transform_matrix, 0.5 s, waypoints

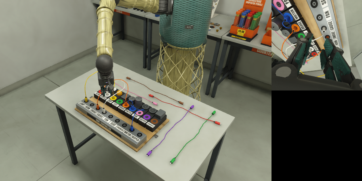R 838 -501 253, -31 -8 -95, 24 -97 0, 30. Base. Camera 1854 -251 1034, -80 -7 -60, -8 100 -1
matrix: 0.921 0.241 -0.306 0.838 0.229 -0.971 -0.075 -0.501 -0.315 -0.001 -0.949 0.253; gripper: 0.030
base: 0.000 0.000 0.000

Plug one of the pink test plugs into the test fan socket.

matrix: 0.924 0.239 -0.300 0.836 0.227 -0.971 -0.075 -0.507 -0.309 0.001 -0.951 0.251; gripper: 0.029
base: 0.001 0.000 0.001
